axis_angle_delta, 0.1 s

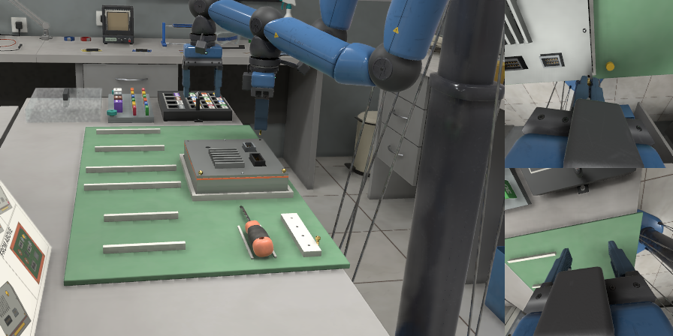R 419 -363 969, 0 0 -100, -100 0 0, 71. L 317 -100 957, 0 0 -100, -26 -97 0, 8. Base. Camera 637 1238 1342, -21 -92 -34, -98 20 5

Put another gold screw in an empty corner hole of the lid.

right position: 0.0 0.0 0.0
left position: 0.0 0.0 -0.1; gripper: 0.0
base: 0.0 0.0 0.0
